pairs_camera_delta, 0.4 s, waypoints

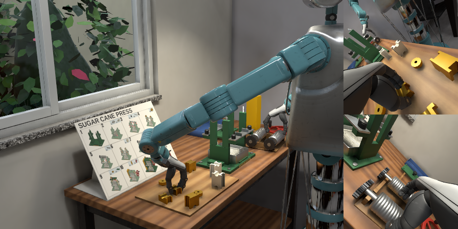R 498 78 1855, 3 96 26, -84 -11 53, 66, tips 15 6 124, 21 87 125, 4 88 125. L 14 268 1401, -1 97 23, -76 14 -64, 25, tips 15 -27 125, 21 -67 125, 4 -67 125. Base. Camera 647, -2 -97 -26

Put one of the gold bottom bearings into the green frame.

R: position x=+2 y=+33 z=+7 rotation rx=-0.1 ry=-0.1 rz=-0.1 grip=-17 thumb thumb_x=+0 thumb_y=+10 thumb_z=+0 index index_x=+0 index_y=-10 index_z=+0 middle middle_x=+0 middle_y=-10 middle_z=+0 | L: position x=+0 y=+0 z=+0 rotation rx=-0.1 ry=+0.0 rz=+0.1 grip=-20 thumb thumb_x=+5 thumb_y=-40 thumb_z=-19 index index_x=-1 index_y=+24 index_z=-10 middle middle_x=+1 middle_y=+13 middle_z=-6
